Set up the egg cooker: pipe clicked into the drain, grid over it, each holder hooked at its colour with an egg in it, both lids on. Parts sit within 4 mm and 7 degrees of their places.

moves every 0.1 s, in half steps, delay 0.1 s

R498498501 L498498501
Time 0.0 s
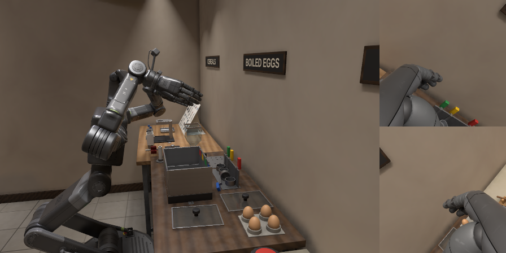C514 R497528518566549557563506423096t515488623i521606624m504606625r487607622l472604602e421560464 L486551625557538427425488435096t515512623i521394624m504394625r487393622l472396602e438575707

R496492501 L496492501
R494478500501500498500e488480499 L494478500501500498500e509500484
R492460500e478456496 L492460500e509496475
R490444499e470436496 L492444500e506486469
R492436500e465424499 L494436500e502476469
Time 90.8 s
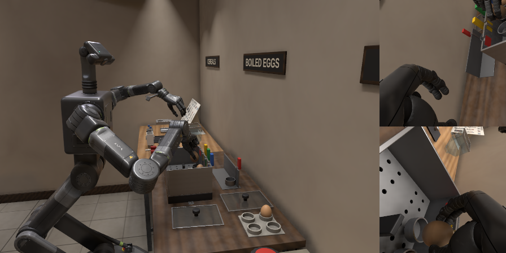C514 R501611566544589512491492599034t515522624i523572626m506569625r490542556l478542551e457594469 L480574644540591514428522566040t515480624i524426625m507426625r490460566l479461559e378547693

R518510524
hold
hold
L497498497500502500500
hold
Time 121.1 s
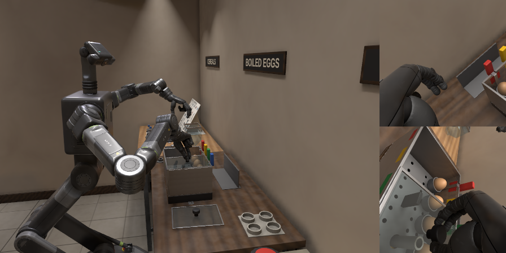C514 R492602539541591498508499600022t515526625i524564626m506563625r490542556l478542551e448582447 L483574623514597482402516511060t515491624i524415625m507416625r490460566l479461560e398543690

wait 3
R498500499
hold
hold
Rt501507499i500496499m500498499
Rt501500500i500501500m500500501
Rt500499500m500501500
Rt500499500i500502500m500502500
Rt500498500i500502500m500502500
R500500500t500497500i500503500m500503500
Rt500493500i500507500m500508500r500499502l500499501
Rt500496500r500498506l501497503
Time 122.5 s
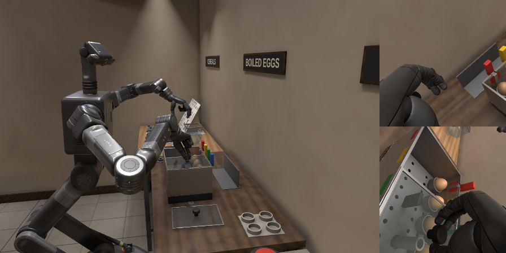C514 R491602539541591498508499600030t515523625i524568626m506566625r490542556l478542551e448582447 L483574623514597482402516511060t515491624i524415625m507416625r490460566l479461560e398543690

Rt500499500l501498505
Ri499501499l500499503
Rr500500502l500500502
Rr500500502l500500502
hold
Rr500500502
R499488498r500500502l501500502
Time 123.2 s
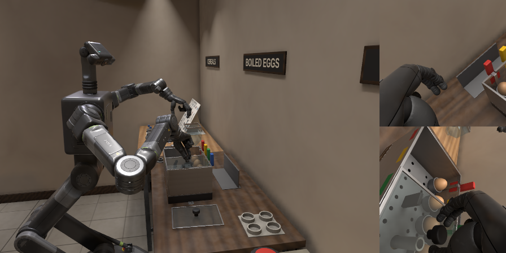C514 R492602539541591498508499600038t515520625i523573625m506573625r490540564l478539557e448582447 L483574623514597482402516511060t515491624i524415625m507416625r490460566l479461560e398543690

R499468498
R500450485
R503442468r500500501l500500501
R506456438500496500500t500498499i500502500m500503500
R510486408500490500500
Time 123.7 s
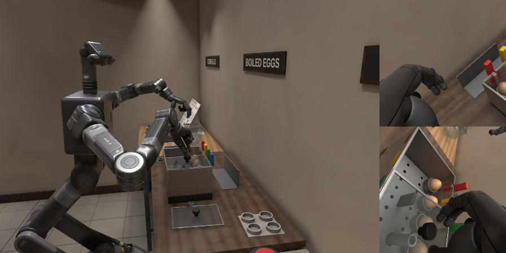C514 R492594536541591498508499600038t515520625i523573625m506573625r490540566l479539559e448577443 L483574623514597482402516511060t515491624i524415625m507416625r490460566l479461560e398543690

R514518388500484500500t500498500m500502500
R515540382499482502500
R516556388498482501500
R513570400498482499500
R511586412498482499500
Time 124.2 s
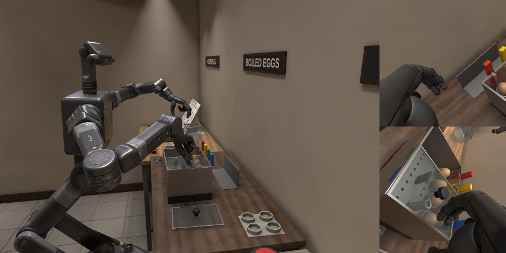C514 R495601510541591503496499600042t514518625i523575625m506576625r490540566l478539559e428569427 L483574622514597482402516512060t515491624i524415625m507416625r490460566l479461560e397543690

R509598422498482499500
R508604434498486499500
R505602441500490500500
R505590452
R504568464
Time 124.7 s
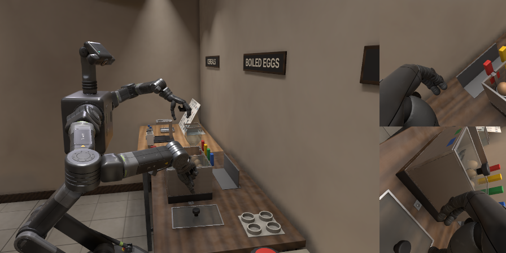C514 R496624493540591507484499599042t515518625i523575625m506575625r490540566l478539559e420569425 L483574623514597482402516511060t515491624i524415625m507416625r490460566l479461560e398543690

R502544478
hold
R499504498498500499500
hold
hold
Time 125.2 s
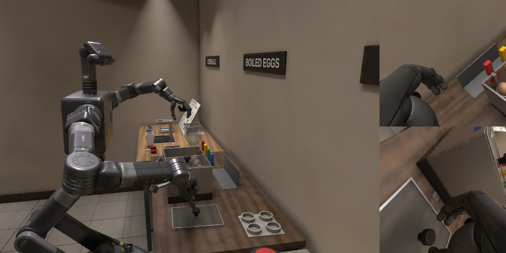C514 R497632489540591507484500599042t515518625i523575625m506576625r490540566l478539559e420570425 L483574623514597482402516512060t515491624i524415625m507416625r490460566l479461560e398543690

hold
hold
R501498502
R501496502
Re502492499
hold
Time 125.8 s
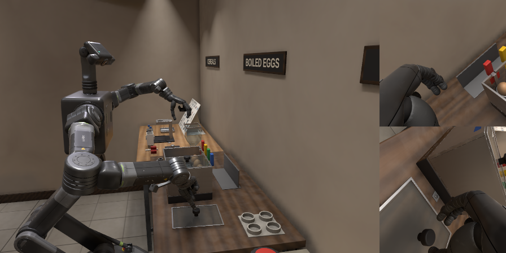C514 R497632489540591506484500599042t515518625i523575625m506576625r490540566l478539559e420570425 L483574623514597482402516512060t515491624i524415625m507416625r490460566l479461560e398543690

R499498502
hold
R499500502
R504510501
R508522502
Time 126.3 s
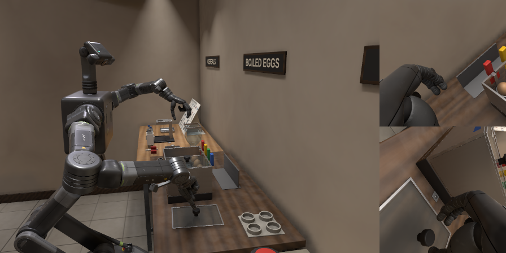C514 R497632490540591506484500599042t515518625i523575625m506576625r490540566l478539559e420570425 L483574623514597482402516512060t515491624i524415625m507416625r490460566l479461560e398543690

R512532503
R514534504
R514532504
R510526503
R506516502
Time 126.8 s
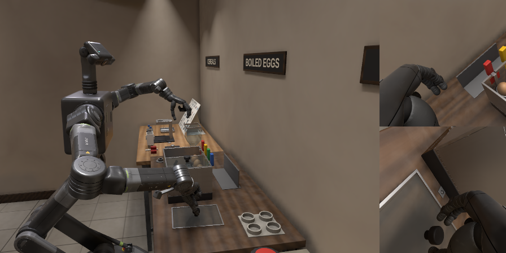C514 R500640490540591507484500599042t515518625i523575625m506576625r490540566l478539559e423576427 L483574623514597482402516512060t515491624i524415625m507416625r490460566l479461560e398543690

R502506501500500500500
hold
Rt500504500i500498500m500497500
Rt500506500i500496500m500495500
Rt500506500m500495500
Rt500506500i500496500m500495500
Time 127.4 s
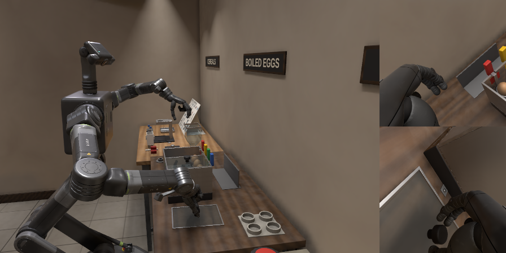C514 R500641490540591507484500599035t515522625i523572625m506572625r490540566l478539559e423577428 L483574623514597482402516512060t515491624i524415625m507416625r490460566l479461560e398543690

Rt500505500i500496500m500495500
Rt500500499i500496500m500495500
Rt500499500i500496500m500495500
Ri500496500m500495500
Ri500501500m500495500
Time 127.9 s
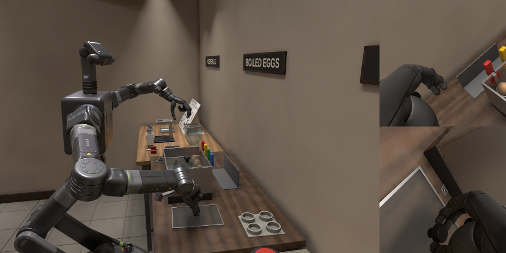C514 R500641490540591507484500599027t515525624i523567625m506565625r490540566l478539559e423577428 L483574623514597482402516511060t515491624i524415625m507416625r490460566l479461560e398543690

Rt501501500i501500500m500499500
R500498500t501507499i500498500m500498499r500500499
Rt501509498i500496499r500500497l501500497
R500494500t500507499i499497500
R499478502t500507498i499497499m500496498r500500497
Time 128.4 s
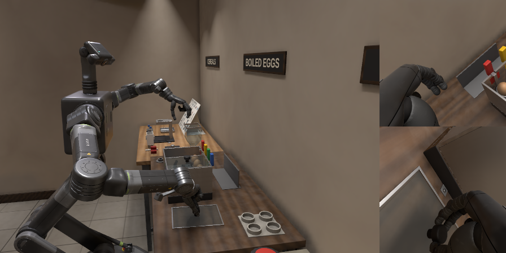C514 R500641490540591507484500599024t515526624i524566625m506564626r490540564l479539557e423576428 L483574623514597482402516512060t515491624i524415625m507416625r490460566l479461560e398543690

R499456502t500508498i499496499m500495498r500500497l501500497
R498426501t500509498i500495499m500494498
R493404502r500500497
R488390505t500510498i500495499r500501497l500500498
R487382509t500512498i499495499m500494498l500501498
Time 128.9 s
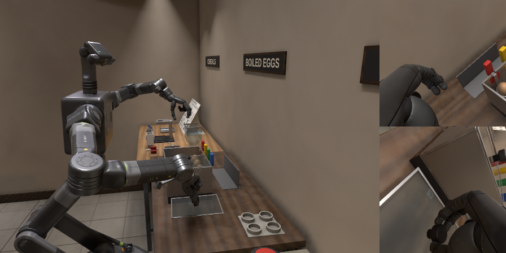C514 R499624491540591506484500599023t515526624i524565625m506563625r490540560l479539554e422569425 L483574623514597482402516512060t515491624i524415625m507416625r490460566l479461560e398543690

R484382514t500513497i499494498r500501497
R481382524500498500500l500501498
R479390540m499493497r500501498
R476400558500496500500l500501499
R473420578
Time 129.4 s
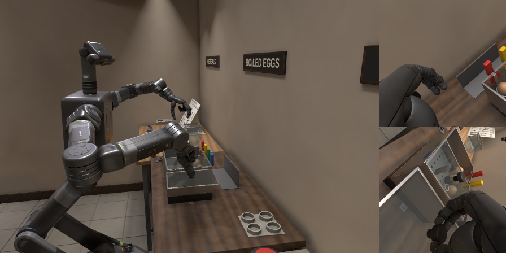C514 R495598498540591507483500599023t515527625i524565625m506563625r490542557l479540551e423564424 L483574623514597482402516512060t515491624i524415625m507416625r490460566l479461560e398543690

R473436594500496500500r500501499e558522530
R472456604
R474468611502496501500
R473478615
R473484615
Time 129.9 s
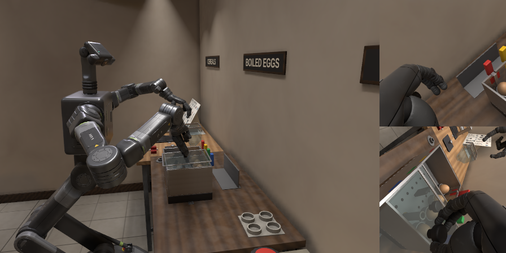C514 R489587522540591508480500598023t515527625i524565625m506563625r490543556l478541551e440570435 L483574623514597482402516511060t515491624i524415625m507416625r490460566l479461560e398543690

R473488617500498500500
R475494617500496500500
R475500617
R475504615
R478512614
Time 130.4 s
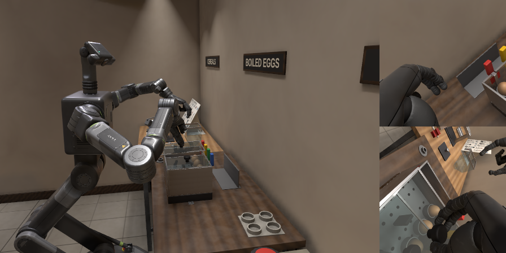C514 R484587550539592508478500598023t515527625i524565625m506563625r490543556l478541551e459576456 L483574623514597482402516511060t515491624i524415625m507416625r490460566l479461560e398543690

R480518613502498499500
R488528605
R497534595
R505534572
R508528548
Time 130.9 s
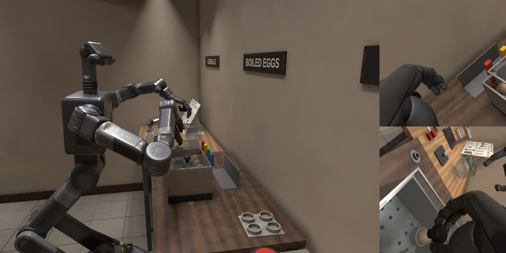C514 R483594575539591509477500597023t515527625i524565625m506563625r490543556l478541551e467581477 L483574623514597482402516511060t515491624i524415625m507416625r490460566l479461560e398543690

R506516522500500500500
hold
hold
hold
hold
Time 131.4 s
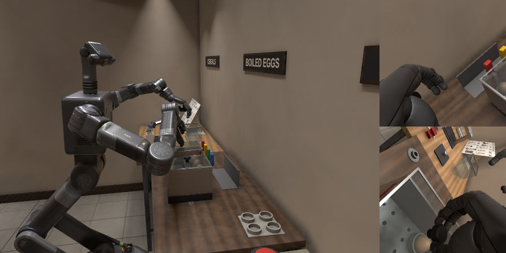C514 R484596578539592509477500597023t515527625i524565625m506563625r490543556l478541551e468582480 L483574623514597482402516512060t515491624i524415625m507416625r490460566l479461560e398543690

hold
hold
R497496495
hold
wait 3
R508508494499500504500
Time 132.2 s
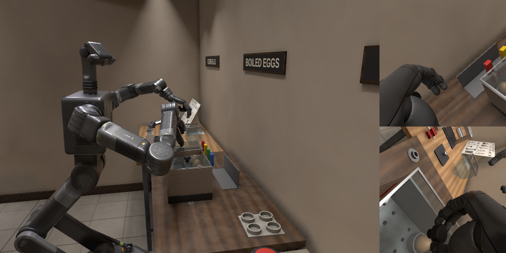C514 R484596578539592509477500597023t515527625i524565625m506563625r490543556l478541551e468582479 L483574623514597482402516511060t515491624i524415625m507416625r490460566l479461560e398543690

R515518492497500505500
R513522489497500505500
R506518493
R499516496
R497514497
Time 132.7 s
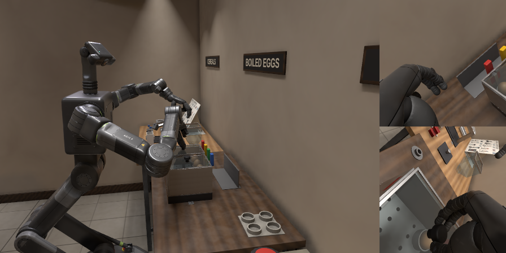C514 R486601576536593508477501597023t515527625i524565625m506563625r490543556l478541551e467584479 L483574623514597482402516512060t515491624i524415625m507416625r490460566l479461560e398543690

hold
R499500498
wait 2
R499500498t500506498i499497499m500497499
Rt501500500i500500501m500499500
Rt500499500i500501500m500501500
Rt500499500i500502500m500502500
Rt500499500i500503500m500503500
Rt500498500i500503500m500503500
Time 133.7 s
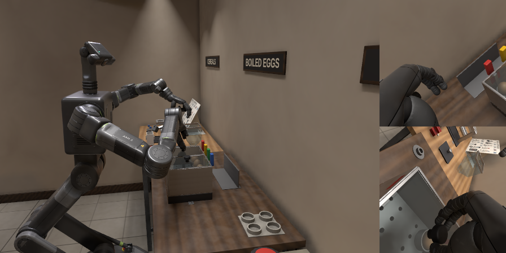C514 R486603576537593508477501597027t515524625i524567625m506565625r490543556l478541551e466584478 L483574623514597482402516511060t515491624i524415625m507416625r490460566l479461560e398543690

Rt500495500i500506500m500508500r500499502l500500502
Rt500496500i500504500r500498506l500499503
Rl501497504
Rt501500500r500499503l501499505
Rr500500502
